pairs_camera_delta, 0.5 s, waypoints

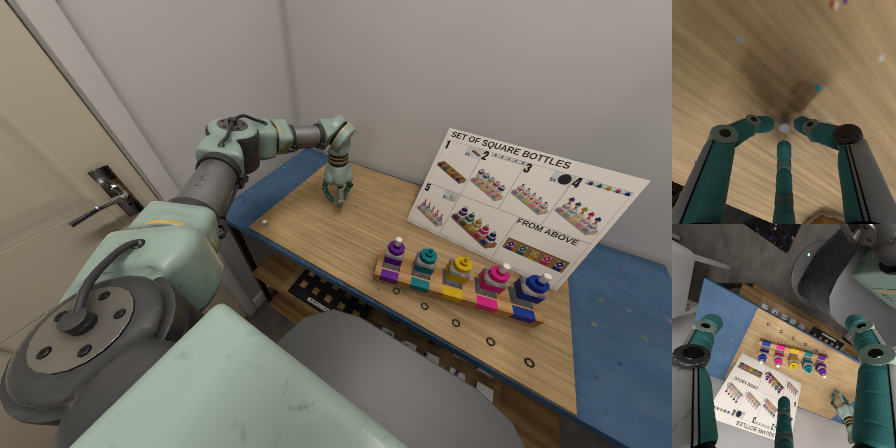R 327 80 89, 0 68 73, -84 -39 37, 142, tips 0 -82 147, 71 41 147, -71 41 147. L 7 -84 782, 0 68 73, 77 -47 43, 27, tips 0 22 147, 19 -11 147, -19 -11 147. Base. Head 32 47. Camera 559, 0 -68 -73

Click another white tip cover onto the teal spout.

R: position x=+0 y=+0 z=+0 rotation rx=+0.0 ry=+0.0 rz=+0.0 thumb thumb_x=+0 thumb_y=+0 thumb_z=+0 index index_x=+0 index_y=+0 index_z=+0 | L: position x=+1 y=+11 z=+12 rotation rx=+0.0 ry=+0.0 rz=+0.0 grip=-1 thumb thumb_x=+0 thumb_y=+0 thumb_z=+0 index index_x=+0 index_y=+1 index_z=-1 middle middle_x=-1 middle_y=-1 middle_z=+0 | base forward=+0 left=+0 turn_left=+0.0
